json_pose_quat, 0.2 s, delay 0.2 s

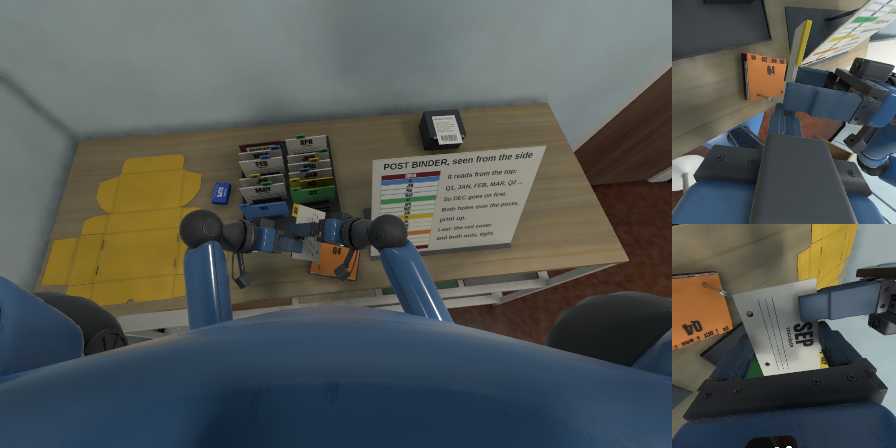R 372 62 164, 26 73 -64, -11 68 73, 89. L 334 95 177, 12 -67 -73, -27 -73 63, 3. Base. Head 0 66. Camera 90 0 855, 41 0 -91, 0 -100 0
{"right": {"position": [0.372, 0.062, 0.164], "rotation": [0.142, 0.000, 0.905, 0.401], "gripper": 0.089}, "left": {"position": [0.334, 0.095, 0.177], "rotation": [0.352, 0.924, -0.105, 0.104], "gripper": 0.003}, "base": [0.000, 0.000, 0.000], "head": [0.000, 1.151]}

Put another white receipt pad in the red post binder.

{"right": {"position": [0.372, 0.061, 0.164], "rotation": [0.142, 0.001, 0.905, 0.401], "gripper": 0.079}, "left": {"position": [0.333, 0.095, 0.177], "rotation": [0.353, 0.924, -0.106, 0.103], "gripper": 0.019}}
